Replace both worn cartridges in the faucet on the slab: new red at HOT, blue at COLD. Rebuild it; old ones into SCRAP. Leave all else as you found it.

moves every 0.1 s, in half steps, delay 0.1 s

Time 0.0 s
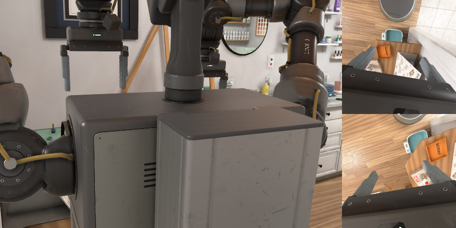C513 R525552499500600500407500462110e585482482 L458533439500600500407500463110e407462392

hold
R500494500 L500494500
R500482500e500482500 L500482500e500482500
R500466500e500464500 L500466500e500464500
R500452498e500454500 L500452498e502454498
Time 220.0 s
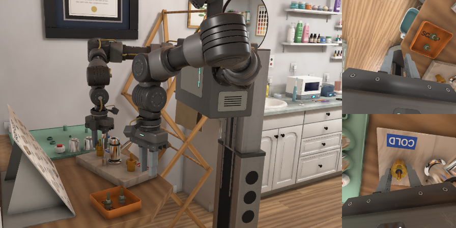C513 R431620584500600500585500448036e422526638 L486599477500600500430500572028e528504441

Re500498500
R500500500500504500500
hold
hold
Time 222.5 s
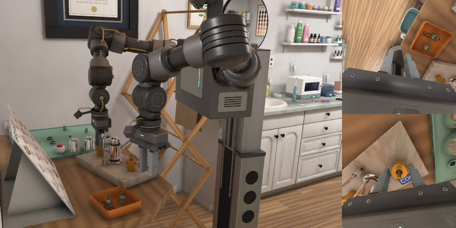C513 R431620584500600500444499583045e425511631 L486599477500600500430500572028e528504441

R500498500500388500500
R500500502500390500500e499504504
R500500500500390500500
R500500500500390500500
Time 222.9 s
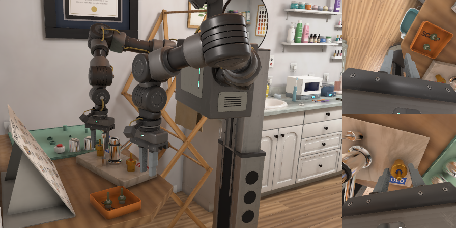C513 R431620584499600500401499516045e425511632 L486599477500600500430500572028e528504441

R500498500500390500500e499498504
R500500500500390498500e497508507
R500502500500390498500
R500500500500390500500e498504502
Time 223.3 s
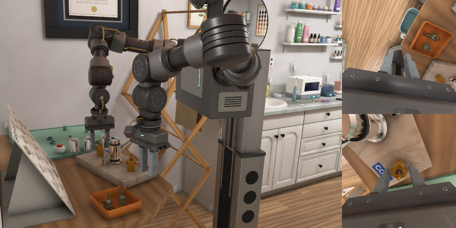C513 R431620584500600500420500440045e425511632 L486599477500600500430500572028e528504441

R500498500500390500500
R500500500500396500500
R500500500500434500500
R502500502500476500500
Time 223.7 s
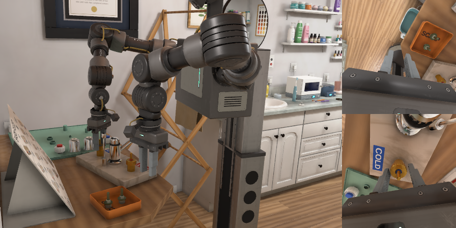C513 R431620584500600500476500403045e425510631 L486599477500600500430500572028e528504441

hold
R498500500
hold
R500500500500500500481
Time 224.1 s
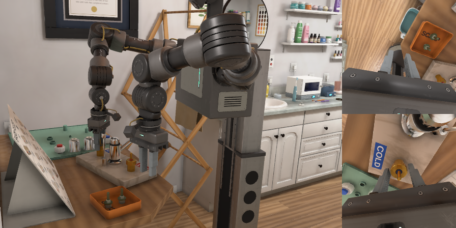C513 R431620584500600500477500403045e425510631 L486599477500600500430500572028e528504441

hold
hold
hold
hold
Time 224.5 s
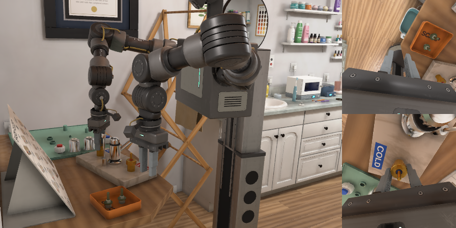C513 R431620584500600500478500403036e425510631 L486599477500600500430500572028e528504441

hold
R500500500500508500500
R500500500500546500500
R500500500500586500500
R500500500500606500500
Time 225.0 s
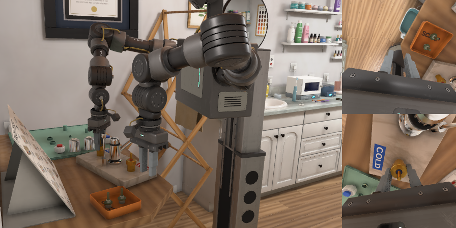C513 R431620584500600500465500406036e425511632 L486599477500600500430500572028e528504441

R500500500500610500500
R500500500500608500500
R500500500500610500500
R500500500500610500500e497512507
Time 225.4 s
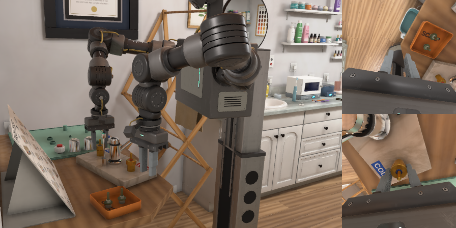C513 R431620584500600500406500467036e423517635 L486599477500600500430500572028e528504441

R500500500500612500500
R500500500500610500500
R500500500500610500500
R500500500500610500500
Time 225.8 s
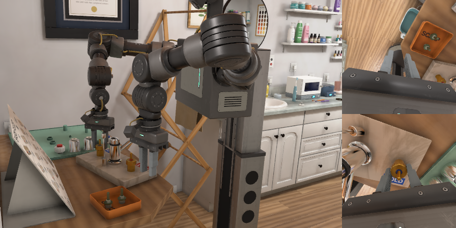C513 R431620584500600500411500546036e422521637 L486599477500600500430500572028e528504441

R500500500500610500500
R500500500500610500500e499516504
R500500500500610500500
R500500500500610500500
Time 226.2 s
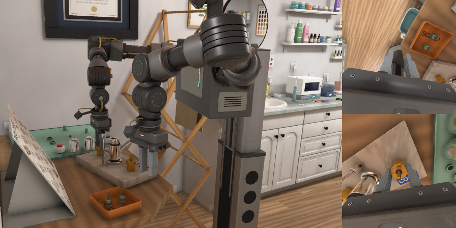C513 R431620584500600500462500592036e422524638 L486599477500600500430500572028e528504441

R500500500500610500500
R500500500500610500500e501494496
R500500500500610500500
R500500500500610500500e500500500
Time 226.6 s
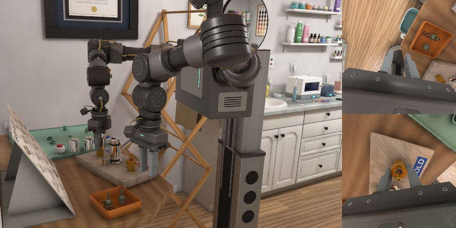C513 R431620584500600500549500587036e422526638 L486599477500600500430500572028e528504441

R500500500500610500500e500500500
R500500500500610500500e501492496
R500500500500612500500
R500500500500610500500
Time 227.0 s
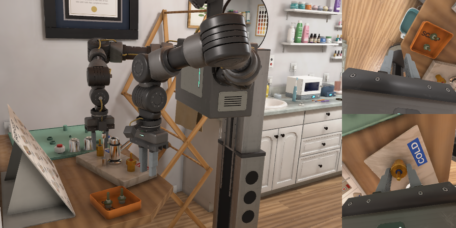C513 R431620584500600500597500525036e422526638 L486599477500600500430500572028e528504441

R500500500500610500500e500498500
R500500500500610500500e501492496
R500500500500604500500
R500500500500566500500
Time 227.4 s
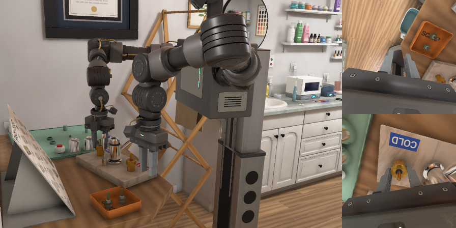C513 R431620584500600500590500457036e422526638 L486599477500600500430500572028e528504441

R500500500500526500500
hold
hold
R500500500500500500510
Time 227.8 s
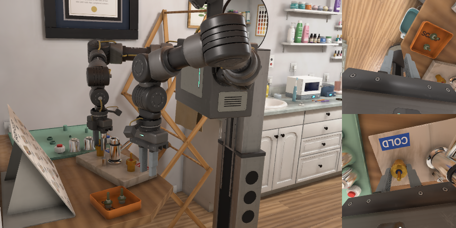C513 R431620584500600500574500432036e422528639 L486599477500600500430500572028e528504441

R500500500500500500509
hold
hold
R500498500500492500500
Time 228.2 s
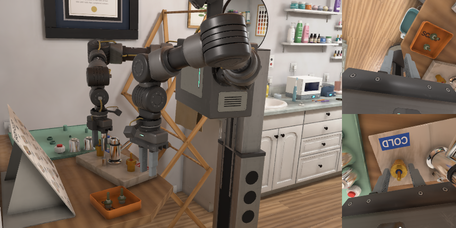C513 R431620584500600500574500432045e422528639 L486599477500600500430500572028e528504441

R500498500500454500500e500486498
R500500500500414500500
R500500502500394500500
R500500502500392500500e501480496
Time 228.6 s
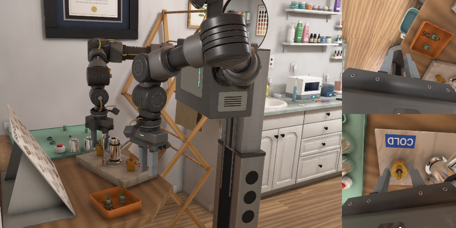C513 R431620584500600500595500468045e422525638 L486599477500600500430500572028e528504441

R500500502500392500500
R500500500500390500500
R500498500500390500500e504476489
R500498500500390500500
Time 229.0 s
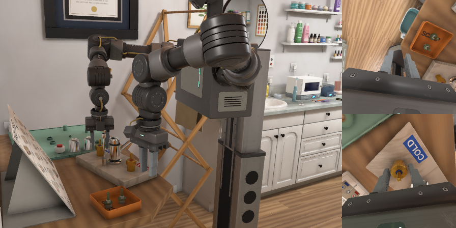C513 R431620584500600500589500545045e422520636 L486599477500600500430500572028e528504441

R502500500500390500500
R500500500500390500500
R500500502500390500500e504480489
R500500500500390500500
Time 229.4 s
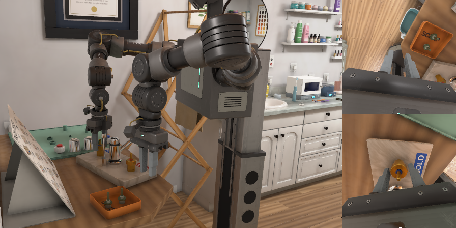C513 R431620584500600500529500596045e423517634 L486599477500600500430500572028e528504441

R500500500500390500500
R500500500500390500500e506478489
R500498500500390500500
R500498500500388500500
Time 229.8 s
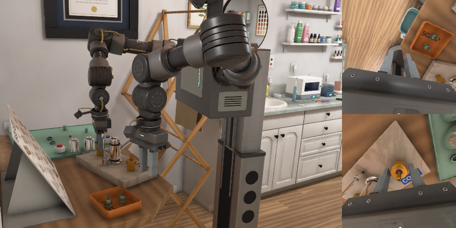C513 R431620584500600500452500588045e424512632 L486599477500600500430500572028e528504441

R500500500500390500500e500500500
R500500500500390500500
R500500502500392500500e499504504
R500498500500390500500
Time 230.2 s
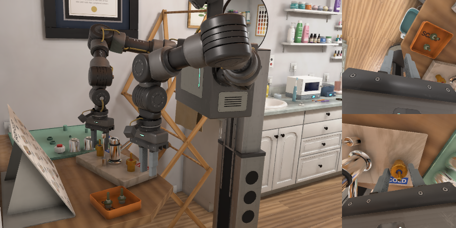C513 R431620584499600500403499526045e425512631 L486599477500600500430500572028e528504441

R500500500500390500500e500498500
R500500500500390500500e498506502
R500500500500390498500
R500500500500390500500
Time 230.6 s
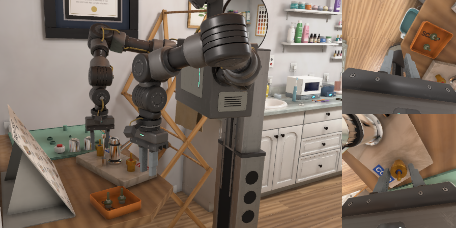C513 R431620584499600500409499458045e424512632 L486599477500600500430500572028e528504441

R500498500500390500500e499500504
R502500500500396500500
R500500502500436500500
R500500500500476500500
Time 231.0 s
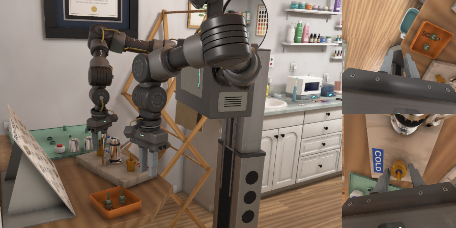C513 R431620584500600499466500406045e424512632 L486599477500600500430500572028e528504441

R500500500
R500500500500500500500
R500500500500500500481
hold
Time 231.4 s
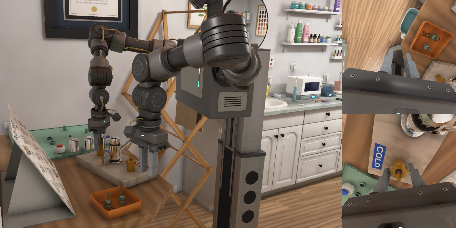C513 R431620584500600499477499403045e425511632 L486599477500600500430500572028e528504441

hold
R500500500
R500500500500508500500
R500500500500546500500
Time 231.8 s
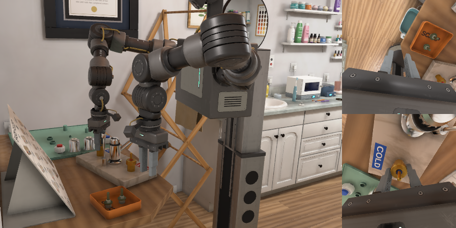C513 R431620584500600500475500403036e425511632 L486599477500600500430500572028e528504441

R500500500500586500500
R500500500500606500500
R500500500500610500500
R500500500500610500500
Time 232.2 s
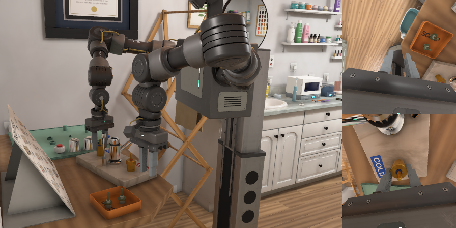C513 R431620584500600500418500442036e423515634 L486599477500600500430500572028e528504441

R500500500500612500500
R500500500500612500500
R500500500500612500500e497516507
R500500500500612500500
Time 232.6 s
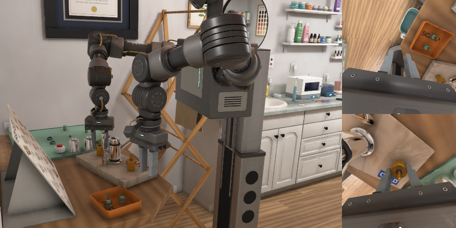C513 R431620584500600500400500509036e423519636 L486599477500600500430500572028e528504441

R500500500500612500500
R500500500500612500500
R500500500500612500500
R500500500500612500500e499514504
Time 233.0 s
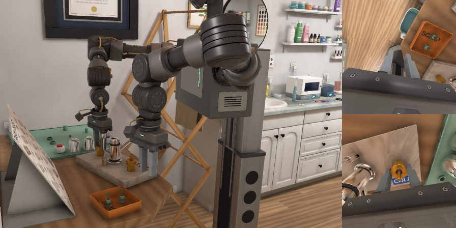C513 R431620584500600500447500585036e422524638 L486599477500600500430500572028e528504441

R500500500500612500500
R500500500500612500500
R500500500500610500500e500498500
R500500500500610500500
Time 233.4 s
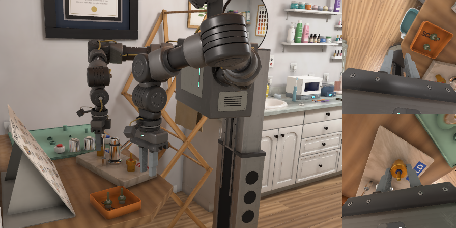C513 R431621584500600500525500597036e422526638 L486599477500600500430500572028e528504441

R500500500500612500500e502504500
R500500500500612500500e502498498
R500500500500608500500e501490496
R500500500500584500500
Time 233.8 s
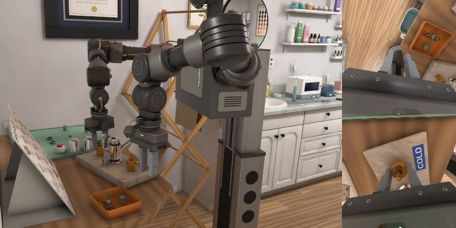C513 R431621584500600500587500549036e422526638 L486599477500600500430500572028e528504441

R500500500500556500500
R500500500500542500500
R500500500500540500500
R500500500500538500500
